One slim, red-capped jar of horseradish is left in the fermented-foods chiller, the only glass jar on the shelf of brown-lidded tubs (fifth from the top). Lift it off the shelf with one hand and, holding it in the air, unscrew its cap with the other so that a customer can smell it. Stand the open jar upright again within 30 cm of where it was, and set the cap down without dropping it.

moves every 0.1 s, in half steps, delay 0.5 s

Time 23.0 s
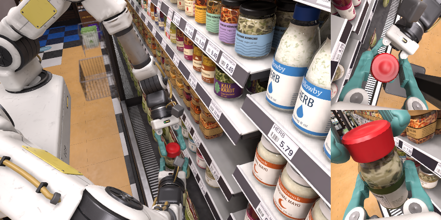C538 R496645377513518598599500487053e475572283 L496630372526577441408500460040e450518401

R499500498500534500500 L500496504499462498500e488494460
R499500498500536500500 L500494504499462498500e482494447
R499500498500536500500 L500494504500462500500e480496441
R500500500500534500500 L500494506500462500500e478498442
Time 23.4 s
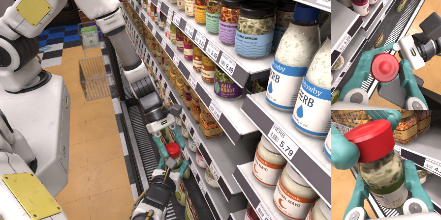C538 R497644377536517592593500464053e462583274 L497629372540577450422500438040e448516399

R500500500500534500500 L500496506499462498500e476500443
R500496500499534498500 L499498507500464500500e474502442
R499498498500534500500 L498500505500464500500
R499498498500530500500e476526521 L499498503502468499500e474508446
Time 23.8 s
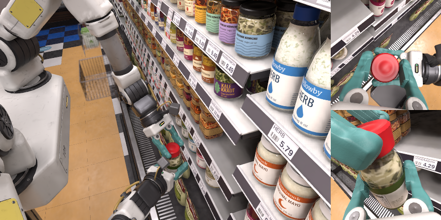C538 R497644377554517582583500445053e448594271 L497629372550577460438500422040e446515393

R497498499500520500500 L497500503502478499500
L498498501
hold
hold
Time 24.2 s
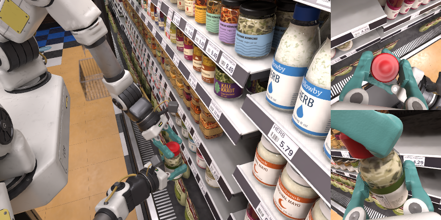C538 R498645376574517565566500425053e434605275 L498629373559577475462499407040e440515379

hold
L496486502e490494497
L496474502e481484497
L496464502e476478499
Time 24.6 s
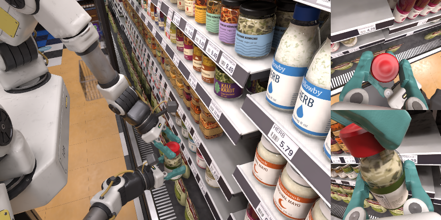C538 R498645376579517558559500419053e432608277 L498629373562577482472500404040e438516374

L498464501e479476506
Re514494498 L498474501e486482508
Re531488496 Le495492504
R500496500e537484496 L497496503
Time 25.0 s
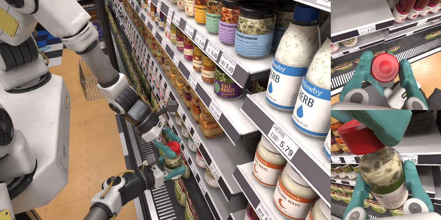C538 R498645376579517558559500419053e432608277 L498627373561577482472500404040e437516374

R516496496500504500500e520494501 L494500526500498500500
R534496488499508498500e502504506 L490502554500494500500
R561496479499514498500e498510512 L503528566499490498500
R584498472500518500500e505512517 L524560564500486500500
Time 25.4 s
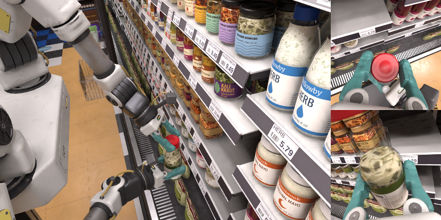C538 R498645376579517558559500419053e433607277 L498622373562577482471500404040e433511375

R599498472500520500500e514516524 L541582557500484500500
R604498479500518500500e524516531 L544588555500484500500
R604498494498514501500e547508537 L544588553499484498500
R601496508500510500500e569496541 L544586553500484500500
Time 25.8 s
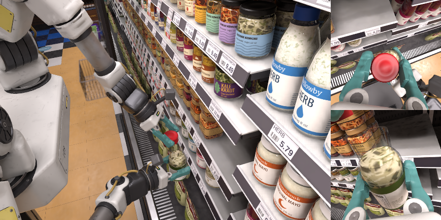C538 R503645374581517556556500417053e437606277 L497622380562577483474500403040e434511376

R596498523e588480546 L557576544500486500500
R594498533e599466552 L574562532500488500500
R577504535e588464552 L591542517
R554510526e564474545 L600524502
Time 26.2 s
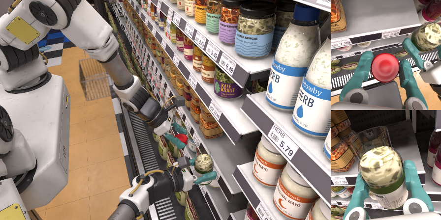C538 R526645370588517544545500411053e443609284 L506641392563577491485500401040e449529377

R528512515e539482532 L594514496
R509510505e523488519 L579514493
R498506501 L548512496
L521510498
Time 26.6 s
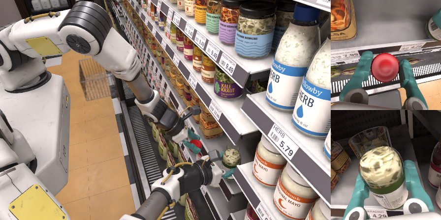C538 R543646374589517542543500410053e456606291 L518654399563577495493500400040e456541381

L504506498
L498504501
L498502501
hold
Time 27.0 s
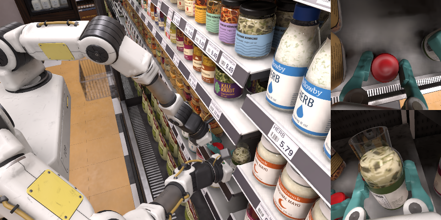C538 R549649377589517542543500410053e465602297 L537658398563577496494500400040e460553391

hold
R498498501500500500500 L498498501
hold
hold
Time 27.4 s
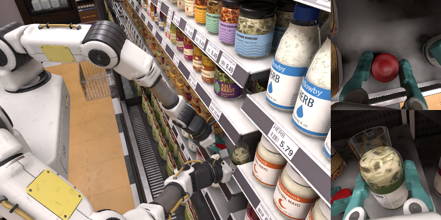C538 R549649377589516542543500410053e465602298 L538659398564577496493500400040e461555391

hold
R498498501500500500513 L498498501500500500517
hold
hold
hold
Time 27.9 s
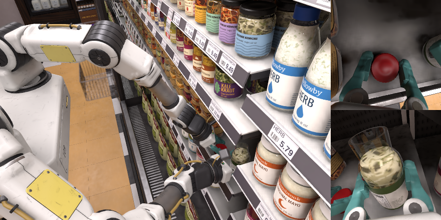C538 R549649377589516542543500410053e465602298 L538659398564577496493500400040e461555391

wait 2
R494498500 L494496500
R480496493498500501500 L483486501
R461494484 L466476501
R435488473 L436470502
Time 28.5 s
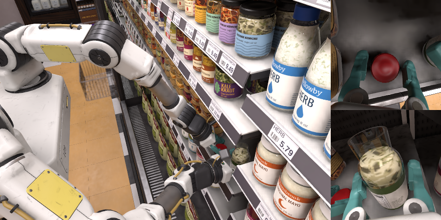C538 R549649377589516542543500410066e465602298 L538659398564577496493500400057e461555391

R415486466500500500505e447506440 L414472505499500498514
R404482461e420520438 L399478507
R408480466e409526447 L400486509
R425482475e428516460 L415492509
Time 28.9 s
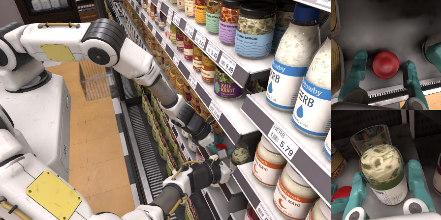C538 R546649376589517542543500410066e465602296 L536658398564577496493500400057e460553390

R446488483e448508474 L440496505
R471494492e473504487 L469498504
L488500503
hold
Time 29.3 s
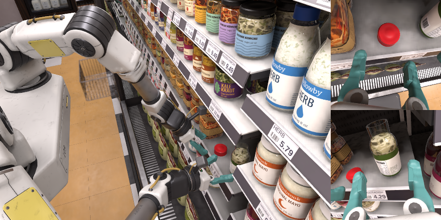C538 R528646368589518542543500410066e450604282 L517653399564576495493500400071e456543381

hold
hold
hold
hold
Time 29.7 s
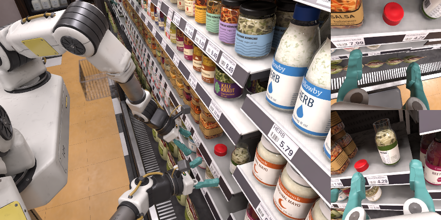C538 R521644366589517542543500410071e443605279 L509652400564576495494500400071e454541378

hold
R498498501
hold
hold
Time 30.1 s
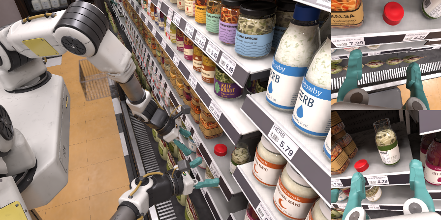C538 R521644366589517542543500410071e443605279 L509652400564576495493500400071e454541378

hold
hold
hold
hold
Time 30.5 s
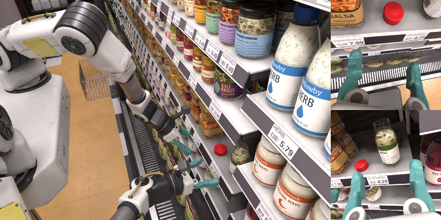C538 R521644365589517542543500410071e443605279 L509652400564577495493500400071e454541378

done
